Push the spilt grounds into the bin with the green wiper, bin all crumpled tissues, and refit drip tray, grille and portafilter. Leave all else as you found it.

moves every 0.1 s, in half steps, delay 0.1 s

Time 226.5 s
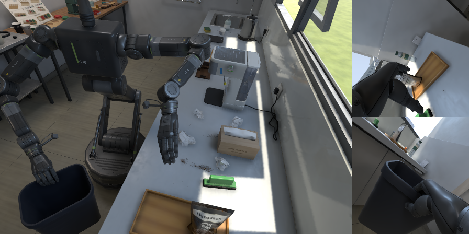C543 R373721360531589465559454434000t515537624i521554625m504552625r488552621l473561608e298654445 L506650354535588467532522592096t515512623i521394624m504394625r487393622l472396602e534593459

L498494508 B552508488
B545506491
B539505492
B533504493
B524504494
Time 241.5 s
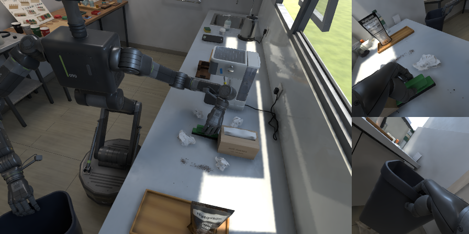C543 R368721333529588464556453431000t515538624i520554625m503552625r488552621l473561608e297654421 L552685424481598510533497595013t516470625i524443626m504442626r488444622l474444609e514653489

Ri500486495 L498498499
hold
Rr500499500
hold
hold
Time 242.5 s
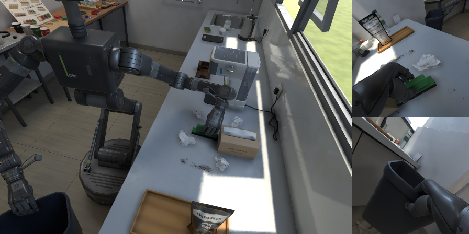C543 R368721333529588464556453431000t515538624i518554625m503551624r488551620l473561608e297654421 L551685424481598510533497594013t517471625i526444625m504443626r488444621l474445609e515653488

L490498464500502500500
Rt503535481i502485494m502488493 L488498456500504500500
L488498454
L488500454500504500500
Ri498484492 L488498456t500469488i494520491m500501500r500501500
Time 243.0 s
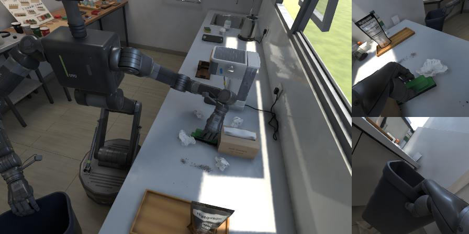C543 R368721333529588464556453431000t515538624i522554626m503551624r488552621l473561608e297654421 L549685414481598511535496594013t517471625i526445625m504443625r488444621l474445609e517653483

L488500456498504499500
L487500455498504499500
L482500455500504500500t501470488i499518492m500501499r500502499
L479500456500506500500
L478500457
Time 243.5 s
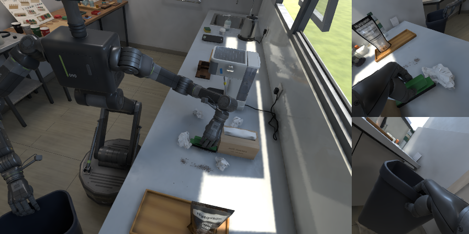C543 R368721333529588464556453431000t515537624i523553625m503552625r488553621l473561608e297654421 L545685401482598512539496592013t515471625i521443626m504443626r488444622l472445609e521653475

L479498460498504499500
L480498463
L482498464i497519491l501502499
L485498466
L487498470500498500500
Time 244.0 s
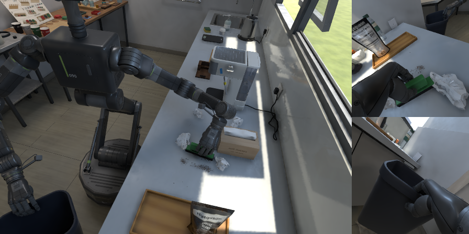C543 R368721333529588464556453431000t515537624i523553625m503552625r488553621l473561608e297654421 L541684391482598512542496591012t515470624i518443626m504442625r488444621l472445609e523653469

L491500476t504471489i504516494m500506497l501500500
L493500484
L495500493i503518493
Li501519491
hold
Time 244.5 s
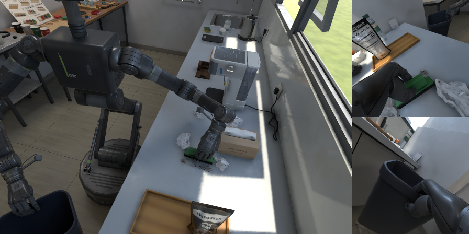C543 R368721333529589464556453431000t515537624i523553625m503552625r488553621l473561608e297654421 L539684386482598512541496591012t515470624i519442626m504443625r488444621l474445609e524653466

Ll499500500
L497498501
hold
Li498520492l499501500
hold
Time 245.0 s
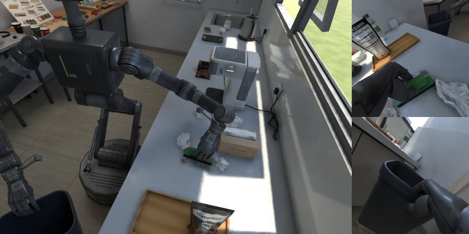C543 R368721333529589464556453431000t515537624i523553625m503552625r488553621l473561608e297654421 L539685386482598512541496591012t516470625i521443625m504443625r488444621l473445609e524653466

hold
Ri497484493r500496498 Lt504470488i504517493l501501500
hold
hold
Ri496483492m502488493 Lt502470488i501519492m501504498r500501500l499500500
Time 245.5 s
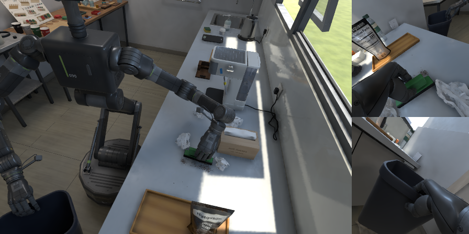C543 R368721333529589464556453431000t515537624i524553625m503552625r488553621l473561608e297654421 L539685386482598512541496591012t515470624i520442626m504443625r488444621l473446609e524653466

hold
Li499520491
Rt504536481i499485493m504487492
Lt501470488i494520490r501503499l500502499
hold
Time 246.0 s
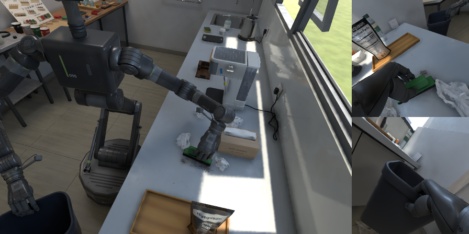C543 R368721333529588464556453431000t515537624i521553625m502551624r487552620l473561608e297654421 L539685386482598512541496591012t517472625i528446625m505443624r487443622l473444609e524653467

Ri496483492m503488493r501498499
Ri496483491m503488493 Li496518492r500502499
hold
Ri495482491m504487492 Lt503468488i500517493m500503499
Ri500487495 Lt505469488i504515494r500501500
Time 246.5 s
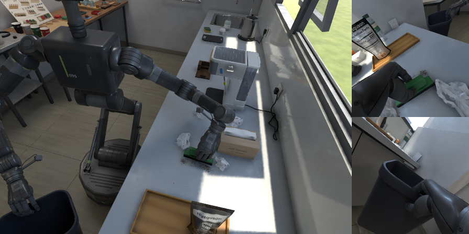C543 R368721333529589464556453431000t513537624i519553624m501551625r488553621l473561608e297654421 L539685386482598512541496591012t513471624i516443625m504443624r488445621l472446608e524653467

hold
Li500519492
Ri499484493
Lt502470488i498520491r500502499l499500500
hold
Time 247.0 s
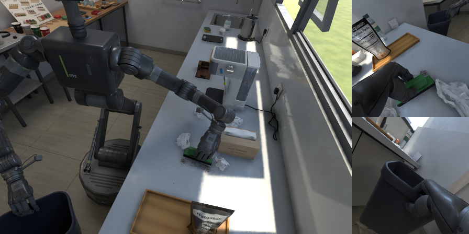C543 R368721333529589464556453431000t514537624i518554625m501551624r488552621l473561608e297654421 L539685386482598512541496591012t517470625i524443626m505443625r488444622l473445609e524653467

Ri503488495
Li502519492l501501500
Rr499500500
Ri501485494
Lt502471488i497520490l499501500
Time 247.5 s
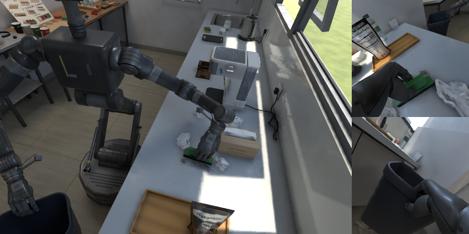C543 R368721333529589464556453431000t515538624i519554625m501551624r488552620l473561608e297654421 L539685386482598512541496591012t516470625i524443626m505443625r487444622l473445609e524653467

hold
hold
hold
hold
hold
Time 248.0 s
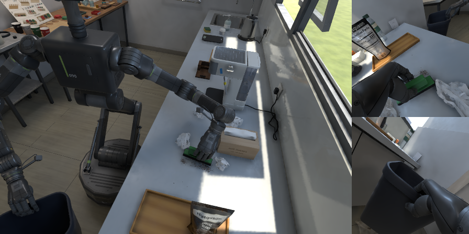C543 R368721333529588464556453431000t515538624i520554625m501551624r487552620l473561608e297654421 L539685386482598512541496591012t516471625i524444625m505443625r487444622l473445609e524653467

hold
R504496509497498498500 L499490502
R510496519498496499500t503536480i500484493 L500480504
R517498535498494499500 L499466506i496520491m500503499r501503499l500502499
R525500549498492499500r501498499e501540547 L500456504
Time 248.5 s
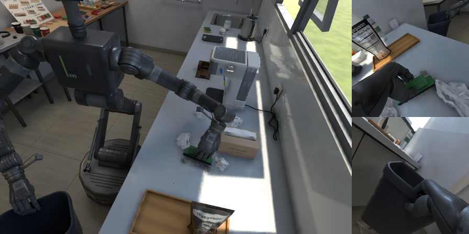C543 R369721336530589465557454432000t515538624i520554625m501551624r487552620l473561608e297656424 L539682387482598512541496591012t516471625i524444625m505443625r487444622l473445609e524652467

R534500561498488499500e506550557 L499452497500496500500
R540500567498486499500e510550559 L497454485500492500500t502470488i500519492r500502500
R541500570497488498500 L494462458502484501500
R541498570497488498500e514538556 L493468432503476502500
R541500570498486499500e519536555 L491474412505472503500i496521490r500503499
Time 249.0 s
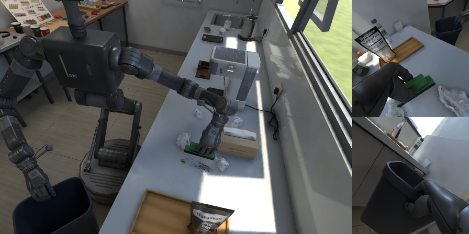C543 R379722353533589468565455439000t515538624i520554625m502551624r488552620l473561608e299669440 L539671380481597511532496594012t517470624i524443626m505443625r488444622l473446609e528648461

R541500570498486499500e523534552 L491478400504468500500
R542500571498486499500t502535481m503488493e519530548 L490480397504466500500
R541500570499486497500e513520538 L488480396504466500500t501470488i494521490r501504498
R541502570501488498500m502490494e507512532 L489480399504466500500
R541500570498488499500m496498499e507510527 L497478406504466500500i495520491l500501500
